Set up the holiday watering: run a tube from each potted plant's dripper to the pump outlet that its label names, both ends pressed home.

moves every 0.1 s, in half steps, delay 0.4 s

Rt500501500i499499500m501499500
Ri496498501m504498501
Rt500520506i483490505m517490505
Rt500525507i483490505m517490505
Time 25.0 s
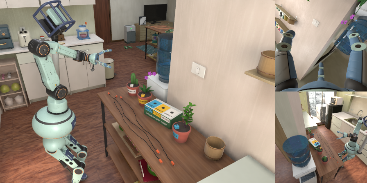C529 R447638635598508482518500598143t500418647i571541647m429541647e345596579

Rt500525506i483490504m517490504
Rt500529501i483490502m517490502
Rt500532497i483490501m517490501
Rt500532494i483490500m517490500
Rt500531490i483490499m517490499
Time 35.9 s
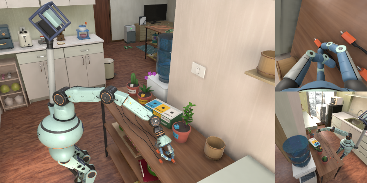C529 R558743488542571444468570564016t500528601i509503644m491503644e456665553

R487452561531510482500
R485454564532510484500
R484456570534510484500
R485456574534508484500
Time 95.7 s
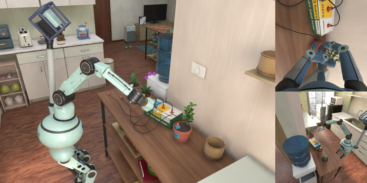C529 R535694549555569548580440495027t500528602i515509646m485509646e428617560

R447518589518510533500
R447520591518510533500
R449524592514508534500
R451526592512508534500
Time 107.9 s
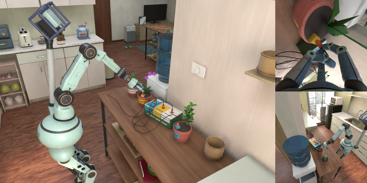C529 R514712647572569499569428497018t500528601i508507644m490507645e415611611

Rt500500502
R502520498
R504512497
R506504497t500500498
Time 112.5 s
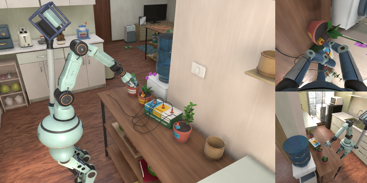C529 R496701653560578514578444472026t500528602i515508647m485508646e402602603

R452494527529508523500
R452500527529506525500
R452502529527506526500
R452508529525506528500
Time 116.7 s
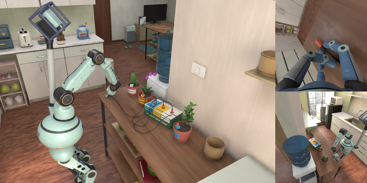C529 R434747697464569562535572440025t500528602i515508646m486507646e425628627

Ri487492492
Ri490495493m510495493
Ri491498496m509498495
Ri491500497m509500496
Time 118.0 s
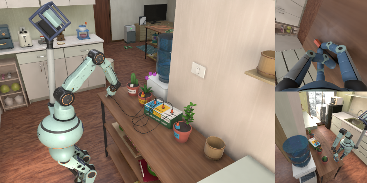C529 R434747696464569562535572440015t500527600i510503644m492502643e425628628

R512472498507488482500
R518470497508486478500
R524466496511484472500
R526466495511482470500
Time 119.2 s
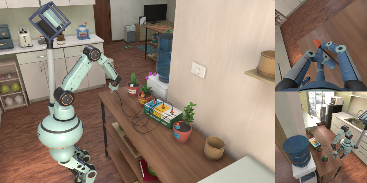C529 R444733695478571566575556465015t500527600i510502644m492501643e419617619

R536470496508484466500
R538468495506484466500
R538468495504486467500
R538470497502486465500
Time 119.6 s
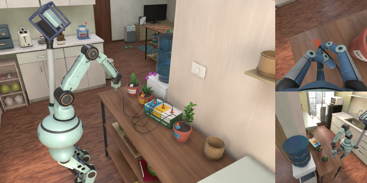C529 R452725694487571569590538479015t500527600i510502644m492501643e417614616

R538470497500484465500
R538472497498484466500
R538474497498486466500
R536476498496486466500
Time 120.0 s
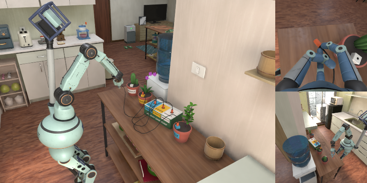C529 R460719693496569572599515491015t500527600i510502644m492501643e415611612

R532478498492484467500
R532480498490484465500
R530482499490484467500
R526484499490484469500
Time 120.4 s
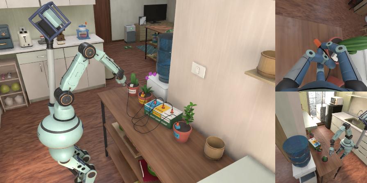C529 R469713692506570571599488503015t500527600i510502644m492501643e413610610

R526486499488484468500
R524488500488482468500
R522490500488482470500
R522492500488484470500
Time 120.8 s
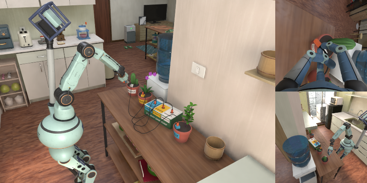C529 R476708692515572568592465517015t500527600i510502644m492501643e412608610

R522492500488482468500
R520494500488482468500
R521496502488482470500
R519498503488482470500
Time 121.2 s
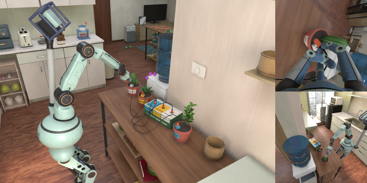C529 R482706692523573565578447532015t500527600i510502644m492501643e411608610

R517502503489482473500
R515504503490484475500
R513506506493488481500
R507508505496492487500
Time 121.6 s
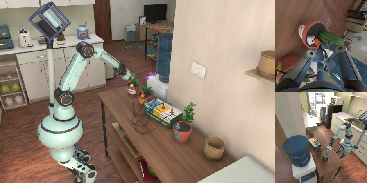C529 R487704692532572562558434547015t500527600i510502644m492501643e411608610

R503506504
R500502502500498498500
hold
hold
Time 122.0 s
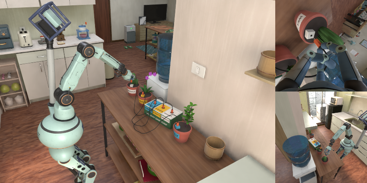C529 R490705693537570561540429558015t500527600i510502644m492501643e412609611

hold
hold
R496508503499500496500
R494518501497500492500
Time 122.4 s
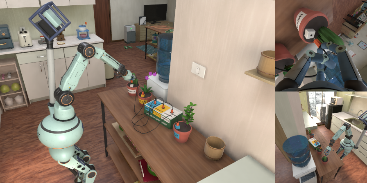C529 R491706693538569561536428559015t500527600i510502644m492501643e412610612

R496518501497500494500
R500510500
R500508498
R500508498
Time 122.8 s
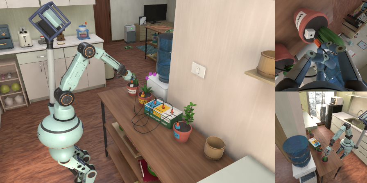C529 R491706693539569561535428559015t500527600i510502644m492501643e412610612

R500508500
R500510500
R500512500
R500516498
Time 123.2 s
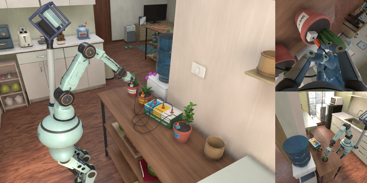C529 R490709693540569560533428560015t500527600i510502644m492501643e413610613

R500520498t500500499
R500520498
R500518500i492495495m510494493
R500516502498500500500t500500501i492493495m510492493
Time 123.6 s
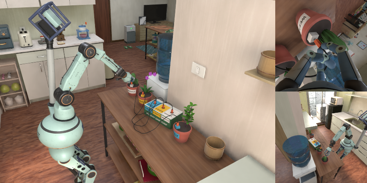C529 R490711693541569560533427560015t500527600i509504644m492502643e413611614

hold
Rt500501502i493493496m510492494
hold
hold
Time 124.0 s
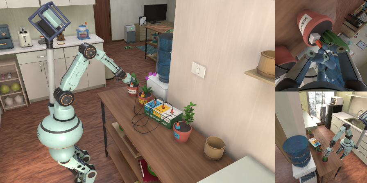C529 R490712692541568561533427560017t500527599i509507644m491505643e414611614

R500522500
R498528498
R498530500
R500526500
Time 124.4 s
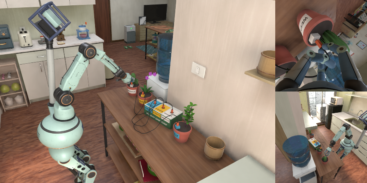C529 R490712693541568561533427560017t500528601i509507644m491505643e414611614

hold
R500522502
R503514504
R503506506
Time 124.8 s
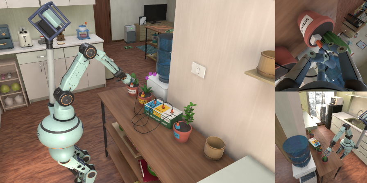C529 R489713692541568561532427560019t500528601i509508644m491507643e414612614

R503498506
R503494506
R503492504t500500501
R500494502t500499499i492498497m509497495
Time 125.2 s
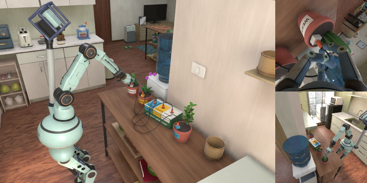C529 R490713692541568561533427560019t500528601i510508644m492506643e414612614

R500496500t500499498m510498495
Ri491499496
Ri490498495m511497494
Ri489497494
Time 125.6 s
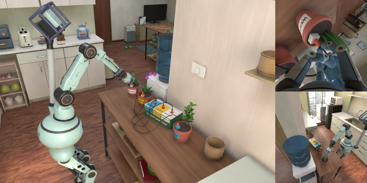C529 R490712693541569560533428561015t500528601i510502644m492500642e414611614

hold
R498498498
Rt500501503i506504500m493504501
Ri507504499m493504499
Rm493505499
Rt500500499i507505501m492507502
Rt500499498i502504503m496506504
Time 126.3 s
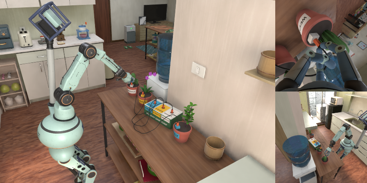C529 R490712694541569560533428561015t500527599i510500644m492498642e414611614

Ri500504503m500504504
Rt500500499i498502502m502502503
Ri498501501
Rt500500501i498500501m501501501
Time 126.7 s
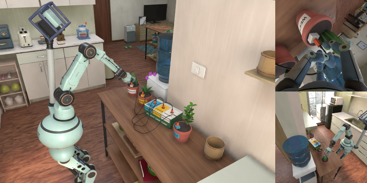C529 R490711693541569560533428561027t500528601i517505643m484505643e414611614

Rt500500501
Rt500500502i499500500
hold
hold
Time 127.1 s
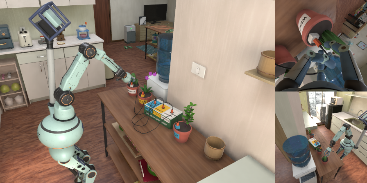C529 R490711693541569560533428561027t500528600i516508647m484508647e414611614

R492492487
R483486475
R478480467
R475476464
R468466457502500500500
R462456448
R457446441
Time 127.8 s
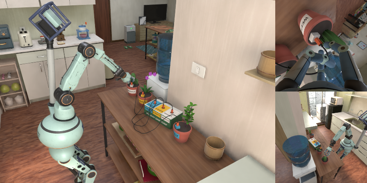C529 R488710691541569560533428561026t500528602i515508646m485509647e412609612

R456442437
R459444438498500500500
R464452445
R472462458498500502500
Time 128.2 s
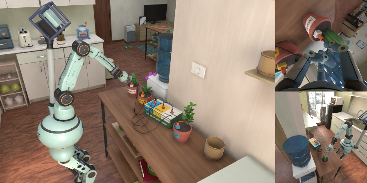C529 R482702681541568561533427560026t500528602i515508646m485509647e403603604

R481474471
R491486485
hold
hold
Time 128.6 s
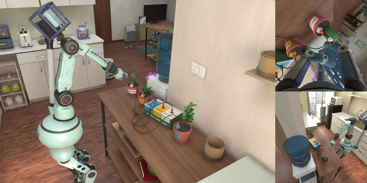C529 R474691670542568561533427560026t500528602i515508646m485509647e388596592

hold
hold
hold
hold
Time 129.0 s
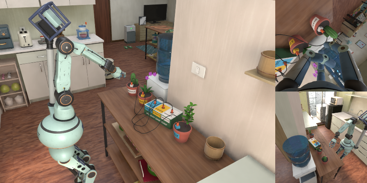C529 R470686664541569560533427560026t500528602i515508646m485509647e383595589

hold
hold
hold
hold
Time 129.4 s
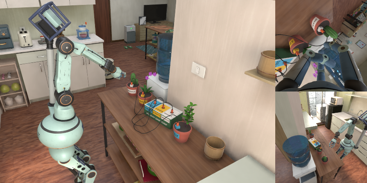C529 R470686664541569560533427560026t500528602i515508646m485509647e383595589

hold
hold
hold
hold
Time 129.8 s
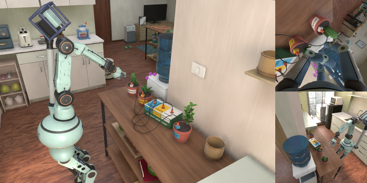C529 R470686664541569560533427560026t500528602i515508646m485509647e383595589

done
